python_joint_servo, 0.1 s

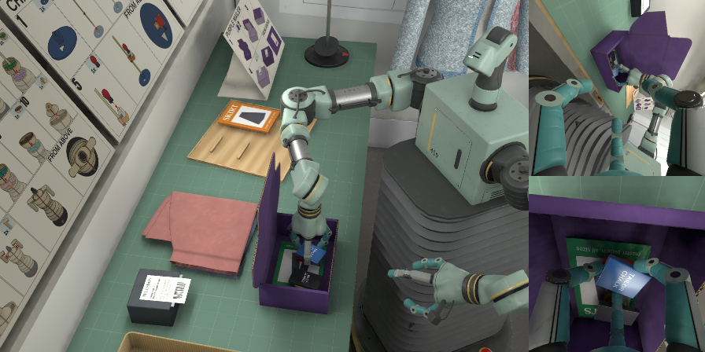R joints 89 15 -99 94 -121 97 107, 484 -16 41, 0 0 -100, -55 84 0, 53, tips 0 -31 146, 31 18 146, -32 19 146. L joints 65 95 -59 122 -60 56 -29, 398 307 242, 40 -75 -53, 71 -11 70, 80, tips 0 48 147, 41 -24 147, -41 -24 147. Torso joints 255. Base. Camera 961 969 1286, -25 -70 -67, -93 36 -2
right.servo_j([1.560, 0.262, -1.720, 1.646, -2.114, 1.701, 1.861])
right.gripper.move(0.053)
right.move_thumb(0.000, -0.031, 0.146)
right.move_index(0.031, 0.018, 0.146)
right.move_middle(-0.032, 0.019, 0.146)
left.servo_j([1.132, 1.666, -1.028, 2.132, -1.054, 0.982, -0.501])
left.gripper.move(0.080)
left.move_thumb(0.000, 0.048, 0.147)
left.move_index(0.041, -0.024, 0.147)
left.move_middle(-0.041, -0.024, 0.147)
torso.move(0.255)
base.move(0.000, 0.000, 0.000)

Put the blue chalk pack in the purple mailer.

right.servo_j([1.559, 0.261, -1.720, 1.644, -2.114, 1.700, 1.860])
right.gripper.move(0.039)
right.move_thumb(0.000, -0.030, 0.146)
right.move_index(0.027, 0.018, 0.146)
right.move_middle(-0.028, 0.018, 0.146)
